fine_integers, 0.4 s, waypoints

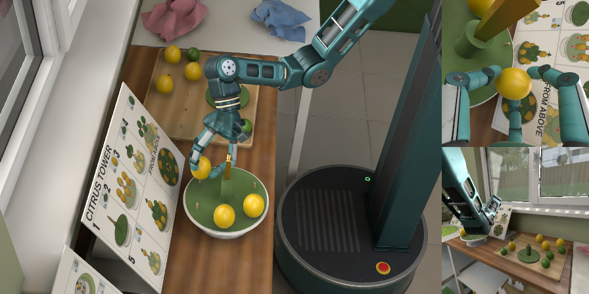R 530 333 134, 44 58 -68, 89 -25 37, 47, tips 0 -33 152, 25 14 151, -29 17 152. Base. Camera 504 1354 1320, -1 -68 -74, -100 -2 4
52987,33331,13412,-20615,-18179,-11710,4720,0,-3297,15194,2504,1446,15106,-2928,1690,15230,0,0,0

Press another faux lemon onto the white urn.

53104,33423,11939,-20662,-18265,-11667,2996,0,112,13491,-1026,-572,12797,1092,-921,12361,11,-1,0
